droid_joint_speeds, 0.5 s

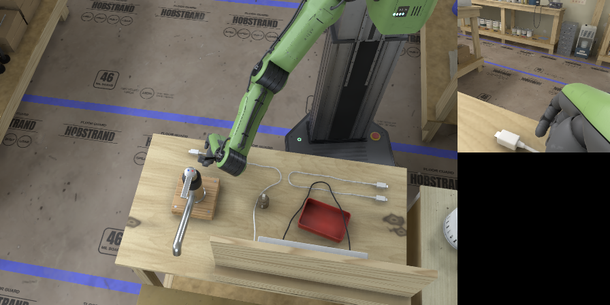R joints 23 38 51 -112 168, 330 -591 24, -7 -45 -89, -99 11 3, 15, tips 17 26 107, 17 69 108, 6 44 75, -10 40 66. Torso joints 809. Base. Camera 1081 -479 1393, -48 -2 -88, 3 100 -4

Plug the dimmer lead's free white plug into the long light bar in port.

[0.01, 0.04, -0.12, 0.12, -0.01, 0.84, 0.000, 0.000, 0.000, 0.000, 0.000, 0.000, 0.000, 0.000, 0.000, 0.000, 0.000, 0.000, 0.000, 0.000, 0.000, 0.000]
